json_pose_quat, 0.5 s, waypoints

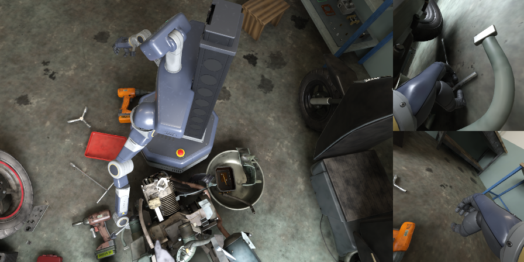R 421 -302 335, 20 0 -98, 98 0 20, 30, tips 15 25 125, 21 69 125, 4 69 126, -12 70 122, -27 72 109. L 25 617 0, -9 -18 -98, 89 -45 0, 15, tips 17 -26 106, 17 -68 108, 7 -44 74, -10 -40 65, -21 -39 59. Base. Camera -104 605 1641, -2 -38 -92, -97 -22 11
{"right": {"position": [0.421, -0.302, 0.335], "rotation": [0.070, 0.703, 0.705, 0.069], "gripper": 0.030, "thumb": [0.015, 0.025, 0.125], "index": [0.021, 0.069, 0.125], "middle": [0.004, 0.069, 0.126], "ring": [-0.012, 0.070, 0.122], "little": [-0.027, 0.072, 0.109]}, "left": {"position": [0.025, 0.617, 0.000], "rotation": [0.052, 0.849, 0.520, -0.084], "gripper": 0.015, "thumb": [0.017, -0.026, 0.106], "index": [0.017, -0.068, 0.108], "middle": [0.007, -0.044, 0.074], "ring": [-0.010, -0.040, 0.065], "little": [-0.021, -0.039, 0.059]}, "base": [0.000, 0.000, 0.000]}

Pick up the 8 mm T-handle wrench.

{"right": {"rotation": [0.069, 0.703, 0.705, 0.069]}, "left": {"position": [0.028, 0.615, -0.007], "gripper": 0.014, "thumb": [0.017, -0.028, 0.106], "index": [0.017, -0.067, 0.107]}}
